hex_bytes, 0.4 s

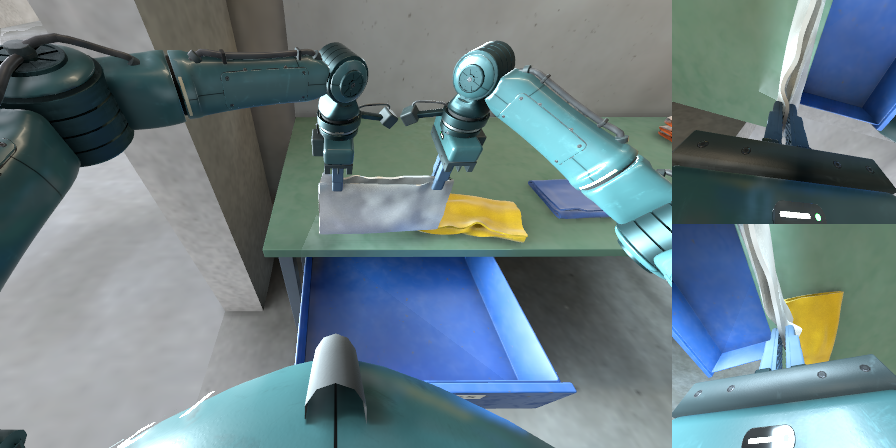R 205 315 436, 0 99 13, 0 -13 99, 7. L 3 316 433, -1 99 14, 0 14 -99, 7. Base. Head 0 45. Camera 1290, 0 71 71, 100 0 0

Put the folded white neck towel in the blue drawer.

68362184E8237F9806F3497F9E884C7DA8097FAF35800800800800800
